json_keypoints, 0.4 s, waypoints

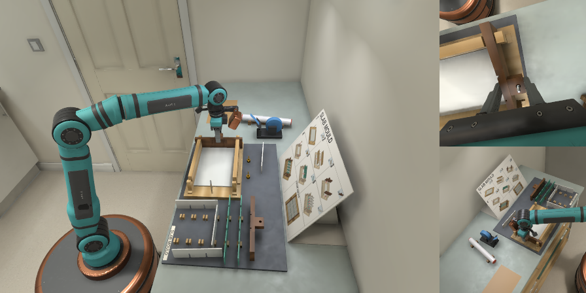R 729 143 81, 0 0 -100, 29 96 0, 45. Camera 593 -861 845, 10 77 -63, 98 -19 -7
{"arm": {"points": [728.4, 142.2, 201.1, 719.1, 111.4, 81.0, 737.9, 173.7, 81.2]}}

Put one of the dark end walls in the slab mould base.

{"arm": {"points": [729.0, 141.8, 199.8, 717.6, 103.8, 79.7, 740.7, 180.5, 79.9]}}
